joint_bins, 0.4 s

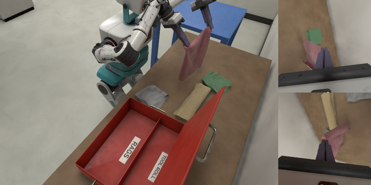R joints 122 20 -67 107 90 -100 -158, 422 3 331, 62 21 -76, -75 43 -50, 2. L joints 130 58 -80 112 100 -91 -41, 460 221 332, 63 -18 -76, 76 -10 65, 2. Torso joints 286. Base. Camera 704 -803 904, -38 53 -76, 81 59 1

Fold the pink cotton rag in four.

128 128 128 128 128 128 128 0 128 128 128 128 128 128 128 0 128 128 128 128
